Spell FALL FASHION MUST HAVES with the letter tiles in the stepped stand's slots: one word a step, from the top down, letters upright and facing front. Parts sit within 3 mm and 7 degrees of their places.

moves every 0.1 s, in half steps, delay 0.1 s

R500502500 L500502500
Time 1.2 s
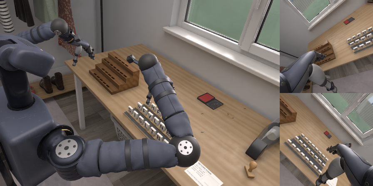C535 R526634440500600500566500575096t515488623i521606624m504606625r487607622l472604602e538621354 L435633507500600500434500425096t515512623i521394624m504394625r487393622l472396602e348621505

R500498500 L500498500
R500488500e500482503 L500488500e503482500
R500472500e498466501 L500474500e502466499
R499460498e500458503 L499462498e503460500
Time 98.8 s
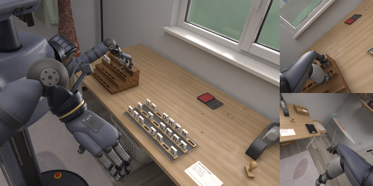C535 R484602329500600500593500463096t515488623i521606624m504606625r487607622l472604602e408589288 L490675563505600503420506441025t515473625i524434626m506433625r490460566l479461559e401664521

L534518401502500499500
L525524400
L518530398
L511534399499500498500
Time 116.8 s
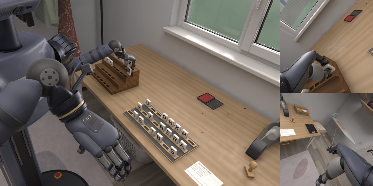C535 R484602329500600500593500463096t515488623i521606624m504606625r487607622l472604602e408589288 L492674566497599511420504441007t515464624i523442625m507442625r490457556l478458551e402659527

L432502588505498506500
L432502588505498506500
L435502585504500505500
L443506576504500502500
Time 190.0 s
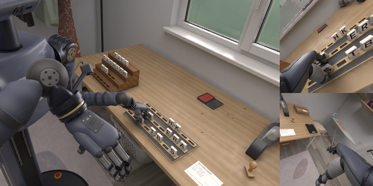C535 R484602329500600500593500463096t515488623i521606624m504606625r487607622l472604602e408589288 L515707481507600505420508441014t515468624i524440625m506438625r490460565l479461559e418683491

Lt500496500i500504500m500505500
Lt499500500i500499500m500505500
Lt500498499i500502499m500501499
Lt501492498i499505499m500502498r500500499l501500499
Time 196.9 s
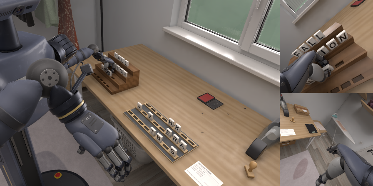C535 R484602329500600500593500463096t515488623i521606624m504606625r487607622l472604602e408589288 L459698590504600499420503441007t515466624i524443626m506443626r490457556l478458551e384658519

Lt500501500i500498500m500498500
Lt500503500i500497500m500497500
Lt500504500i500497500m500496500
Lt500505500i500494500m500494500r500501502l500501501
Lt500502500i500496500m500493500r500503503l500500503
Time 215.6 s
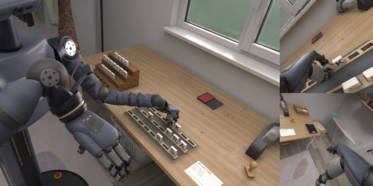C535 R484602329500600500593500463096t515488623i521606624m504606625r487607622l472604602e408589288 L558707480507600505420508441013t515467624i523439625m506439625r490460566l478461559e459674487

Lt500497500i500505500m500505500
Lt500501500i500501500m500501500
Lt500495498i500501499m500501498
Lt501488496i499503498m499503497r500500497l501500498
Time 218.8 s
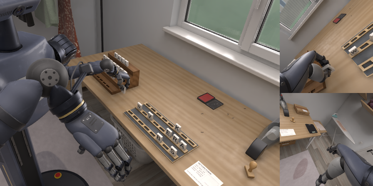C535 R484602329500600500593500463096t515488623i521606624m504606625r487607622l472604602e408589288 L484689533500599510419506441007t515465624i524443625m506442625r490458556l478458550e386663514

L429506580504498505500e443464489
L431506583504498505500e456476484
L431508583504500505500e461472490
L432506585504500505500e463462502
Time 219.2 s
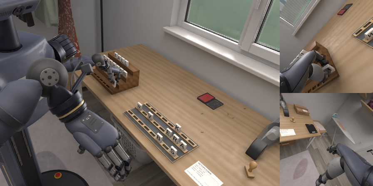C535 R484602329500600500593500463096t515488623i521606624m504606625r487607622l472604602e408589288 L469690550497599513420505441007t515465624i524443625m506442625r490458556l478458550e373656511

L434504587504500505500e469462507
L436506587504500505500e486488496
L436506587504498505500e502514486
L435506585e508520488
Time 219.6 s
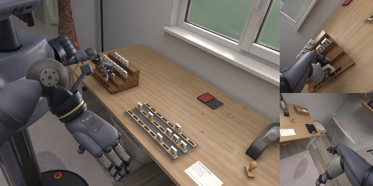C535 R484602329500600500593500463096t515488623i521606624m504606625r487607622l472604602e408589288 L454691569493599515419503441007t515465624i524443625m506442625r490458556l478458550e367650511

L435506585503500503500e508508501
L434506587e510504510
L435506585e514502517
L445510572i498507497m500505498r500499500e517502517
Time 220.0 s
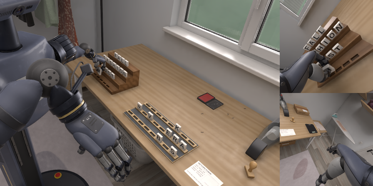C535 R484602329500600500593500463096t515488623i521606624m504606625r487607622l472604602e408589288 L440691588491598516419502441007t515465624i524443625m506442625r490458556l478458550e370653511

L457514558503500500500e523508512
L472520538e519510508
L483524521e511506504
L493520508e504504502
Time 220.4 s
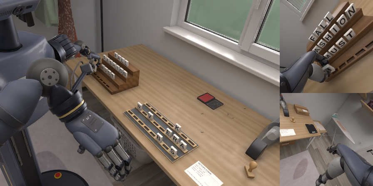C535 R484602329500600500593500463096t515488623i521606624m504606625r487607622l472604602e408589288 L431694601491598517419503441007t515465624i523443625m506442625r490457556l478458550e374655513

L498514501
hold
L500504500
hold
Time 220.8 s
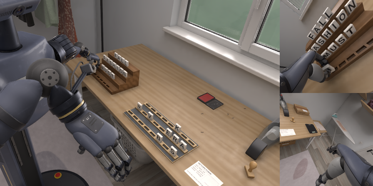C535 R484602329500600500593500463096t515488623i521606624m504606625r487607622l472604602e408589288 L430697602491598517419503441007t515465624i523443625m506442625r490457556l478458550e375656513

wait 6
L504514502500500497500
L507526505
L507526505500500497500
L505518503
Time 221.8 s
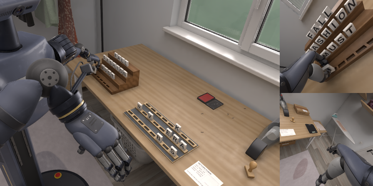C535 R484602329500600500593500463096t515488623i521606624m504606625r487607622l472604602e408589288 L430700603492598517420504441007t515465624i523443625m506442625r490457556l478458550e376657513

L503514500
L503512500
L503510500
L503508500
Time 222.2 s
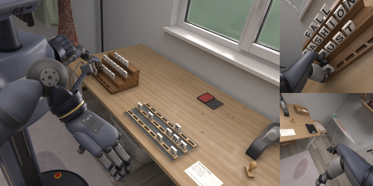C535 R484602329500600500593500463096t515488623i521606624m504606625r487607622l472604602e408589288 L431703603493598517420505441007t515465624i523443625m506442625r490457556l478458550e377658513

L498510501497500497500
L495512504492500493500
L495512507486500488500
L493514508482500487500
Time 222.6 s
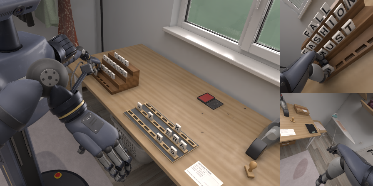C535 R484602329500600500593500463096t515488623i521606624m504606625r487607622l472604602e408589288 L431704603495599515420505441007t515465624i523443625m506442625r490457556l478458550e378658513

L493514508483500488500
L497512505488500492500
L498508501493500495500
hold
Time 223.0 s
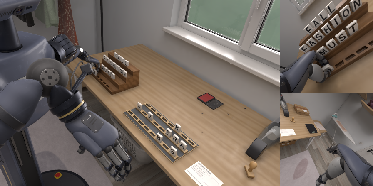C535 R484602329500600500593500463096t515488623i521606624m504606625r487607622l472604602e408589288 L431707604504600503420505440007t515465624i523443625m506442625r490457556l478458550e380657517

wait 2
Lt501494499i499504499m500503499
Lt500499500i500500501m500501500
Lt500501500i500498500m500498500
Lt500502500i500497500m500497500
Lt500503499i500497499m500497499
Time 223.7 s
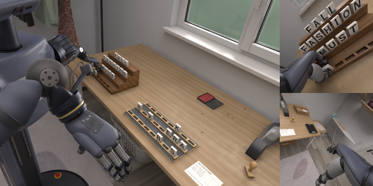C535 R484602329500600500593500463096t515488623i521606624m504606625r487607622l472604602e408589288 L431707604504600502420505440010t514466624i523442626m506441625r490457556l478458550e381657517

Lt500502500m500498500
Lt500501500
Lm500497501
L501494502t500501500i500498500m500495501
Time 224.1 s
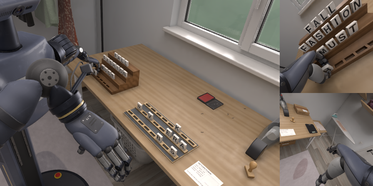C535 R484602329500600500593500463096t515488623i521606624m504606625r487607622l472604602e408589288 L430707604504600502420505440015t514469624i523439625m506440624r490457556l478458550e381657517

L501478502
L503460500m500495500
L505444493t500501500i500499500m500498500r500501502l500501501
L514444476t501502501i500498501r500500504l501502505
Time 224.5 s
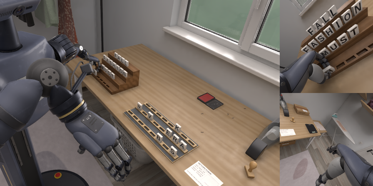C535 R484602329500600500593500463096t515488623i521606624m504606625r487607622l472604602e408589288 L431702604504600502420505440019t514469624i523437625m506435625r490457556l478458550e379656517

L529460453m500501500r500501504l500502504
L543478432t501503500i500497500m500499500r500501503l501502504
L555492418t500502500m500499500r500503504l500501504
L560500411r500502504e495528458
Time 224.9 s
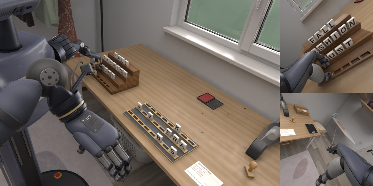C535 R484602329500600500593500463096t515488623i521606624m504606625r487607622l472604602e408589288 L437693595504600502420505440022t515472624i523435625m506434625r490458561l478460555e374655513

L560504408r500501504l500499503e502530458
L560504408l501500502e504528461
L558502410
L560502411r500500501
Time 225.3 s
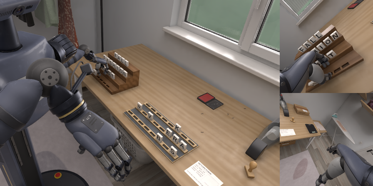C535 R484602329500600500593500463096t515488623i521606624m504606625r487607622l472604602e408589288 L449692575504600503420505440025t515473624i523433625m506433625r490460565l479461559e374662504

L560502411
L560502408
L560502408502502499500
L562502412
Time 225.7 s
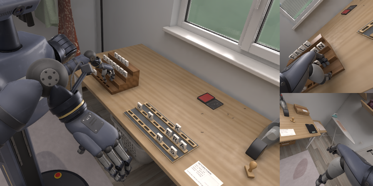C535 R484602329500600500593500463096t515488623i521606624m504606625r487607622l472604602e408589288 L462692556504600503420505440025t515473624i523433625m506433625r490460566l479461560e377668497

L566502416
L574502426e560536482
L584502438e573534498
L591502447e563516534
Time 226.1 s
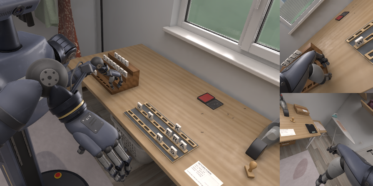C535 R484602329500600500593500463096t515488623i521606624m504606625r487607622l472604602e408589288 L476692537505600504420506440025t515473624i523433625m506433625r490460566l479461560e387675490

L588502450e548496567
L583502444e552496558
L578502435500500497500e569512522
L576502426e578522492
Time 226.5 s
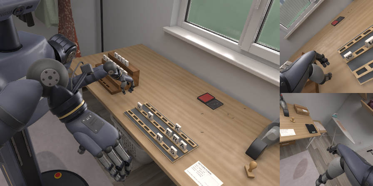C535 R484602329500600500593500463096t515488623i521606624m504606625r487607622l472604602e408589288 L495692525505600504420506441025t515473624i523433625m506433625r490460566l479461560e399677499

L574500420
L573500418
L571500420
L571500420
